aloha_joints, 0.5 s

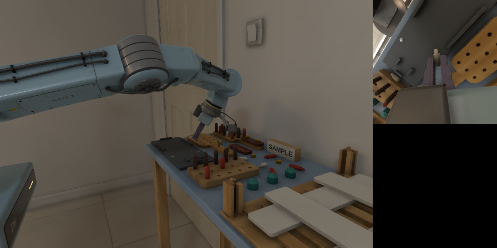R joints 13 77 59 51 -67 108 -151, 668 135 59, -41 29 -86, 59 81 -1, 10. Torso joints 500. Base. Camera 341 -554 278, 38 90 -23, 92 -40 -4
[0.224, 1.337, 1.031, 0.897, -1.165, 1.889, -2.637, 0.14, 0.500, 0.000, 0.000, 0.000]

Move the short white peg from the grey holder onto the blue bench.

[0.302, 1.368, 1.100, 0.866, -1.114, 1.733, -2.287, 0.00, 0.500, 0.000, 0.000, 0.000]
